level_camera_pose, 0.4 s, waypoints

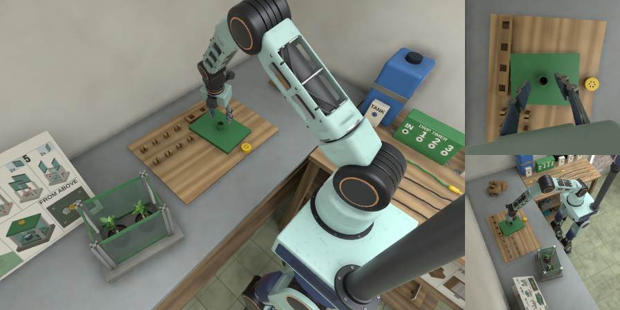R 0 773 803, 11 96 25, 92 -1 -39, 62. Base. Camera 869, 5 78 62, 100 -6 0
R500693451511596525592499461062 B500500500

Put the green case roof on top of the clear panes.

R500703451511596525592500461062
